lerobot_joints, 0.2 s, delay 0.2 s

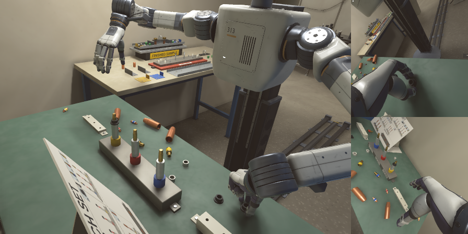R joints 70 82 -58 124 87 -65 12, 465 -302 231, 0 0 -100, 86 50 0, 96, tips 15 -12 123, 21 106 124, 4 106 125, -13 107 122, -28 104 102. L joints 49 58 -60 91 105 -95 -107, 426 308 17, 0 0 -100, 71 71 0, 31, tips 15 -24 125, 24 -70 125, 6 -69 125, -10 -40 66, -22 -39 59. Torso joints 692. Base. Camera 879 488 502, -60 -64 -48, -75 66 7
{"right_j1.pos": 70.3, "right_j2.pos": 82.0, "right_j3.pos": -58.4, "right_j4.pos": 123.5, "right_j5.pos": 87.3, "right_j6.pos": -65.3, "right_j7.pos": 11.9, "right_grip.pos": 100, "right_thumb_x.pos": 15.0, "right_thumb_y.pos": -12.1, "right_thumb_z.pos": 123.0, "right_index_x.pos": 21.1, "right_index_y.pos": 105.7, "right_index_z.pos": 124.2, "right_middle_x.pos": 4.0, "right_middle_y.pos": 106.4, "right_middle_z.pos": 125.3, "right_ring_x.pos": -12.5, "right_ring_y.pos": 106.8, "right_ring_z.pos": 121.6, "right_little_x.pos": -28.1, "right_little_y.pos": 104.4, "right_little_z.pos": 102.2, "left_j1.pos": 49.0, "left_j2.pos": 58.3, "left_j3.pos": -60.3, "left_j4.pos": 91.0, "left_j5.pos": 105.0, "left_j6.pos": -95.2, "left_j7.pos": -106.8, "left_grip.pos": 32, "left_thumb_x.pos": 15.2, "left_thumb_y.pos": -23.9, "left_thumb_z.pos": 124.7, "left_index_x.pos": 24.1, "left_index_y.pos": -69.8, "left_index_z.pos": 125.3, "left_middle_x.pos": 6.5, "left_middle_y.pos": -69.3, "left_middle_z.pos": 125.0, "left_ring_x.pos": -10.0, "left_ring_y.pos": -39.9, "left_ring_z.pos": 65.8, "left_little_x.pos": -21.5, "left_little_y.pos": -38.9, "left_little_z.pos": 59.4, "t1.pos": 691.7, "forward.pos": 0.0, "left.pos": 0.0, "turn_left.pos": 0.0}

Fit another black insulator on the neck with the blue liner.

{"right_j1.pos": 70.3, "right_j2.pos": 82.0, "right_j3.pos": -58.4, "right_j4.pos": 123.5, "right_j5.pos": 87.3, "right_j6.pos": -65.3, "right_j7.pos": 11.9, "right_grip.pos": 100, "right_thumb_x.pos": 14.9, "right_thumb_y.pos": -12.0, "right_thumb_z.pos": 123.1, "right_index_x.pos": 21.1, "right_index_y.pos": 105.6, "right_index_z.pos": 124.3, "right_middle_x.pos": 3.9, "right_middle_y.pos": 106.3, "right_middle_z.pos": 125.3, "right_ring_x.pos": -12.6, "right_ring_y.pos": 106.7, "right_ring_z.pos": 121.6, "right_little_x.pos": -28.2, "right_little_y.pos": 104.3, "right_little_z.pos": 102.2, "left_j1.pos": 49.0, "left_j2.pos": 58.3, "left_j3.pos": -60.3, "left_j4.pos": 91.1, "left_j5.pos": 105.0, "left_j6.pos": -95.2, "left_j7.pos": -106.8, "left_grip.pos": 16, "left_thumb_x.pos": 15.3, "left_thumb_y.pos": -32.9, "left_thumb_z.pos": 124.7, "left_index_x.pos": 24.1, "left_index_y.pos": -61.2, "left_index_z.pos": 125.4, "left_middle_x.pos": 6.5, "left_middle_y.pos": -61.5, "left_middle_z.pos": 125.0, "left_ring_x.pos": -10.1, "left_ring_y.pos": -39.9, "left_ring_z.pos": 65.1, "left_little_x.pos": -21.3, "left_little_y.pos": -38.9, "left_little_z.pos": 59.5, "t1.pos": 691.8, "forward.pos": -0.1, "left.pos": 0.0, "turn_left.pos": 0.0}
